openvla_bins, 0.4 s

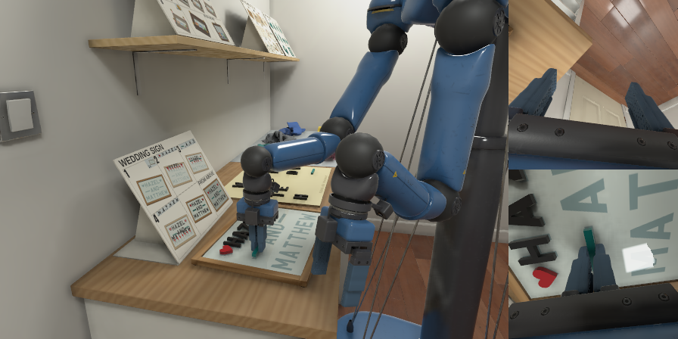R 10 195 868, 2 96 29, 94 8 -34, 9. L 138 195 586, -15 98 16, 30 20 -93, 94. Base. Camera 463, -2 -96 -28

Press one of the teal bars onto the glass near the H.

128 133 130 128 128 128 0 128 128 128 128 128 128 255 128 128 128
